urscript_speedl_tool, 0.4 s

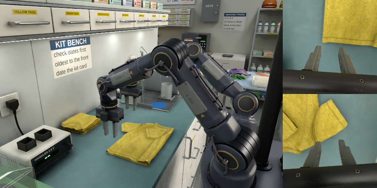R -53 453 1063, 0 100 0, -90 0 43, 35. L -129 468 813, 1 100 0, 90 0 -44, 34. Base. Camera 567, 0 33 94, 100 -1 0

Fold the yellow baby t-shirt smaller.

speedl(in_tool([0.028, 0.052, 0.087, 0.00, 0.00, 0.00]), a=5) # right
rq_move(175) # right
speedl(in_tool([0.002, -0.012, 0.069, 0.00, 0.00, 0.00]), a=5) # left
rq_move(176) # left
set_base([0.000, 0.000, 0.000])
